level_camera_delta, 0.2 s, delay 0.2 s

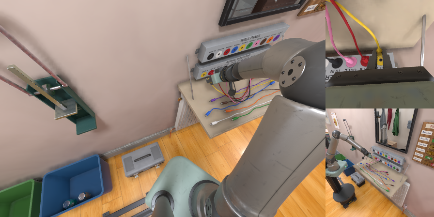R 273 518 507, -22 81 54, -92 0 -38, 12. Camera 1476, 0 85 52, 100 0 0

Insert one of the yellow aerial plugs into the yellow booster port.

R491501521500500500488
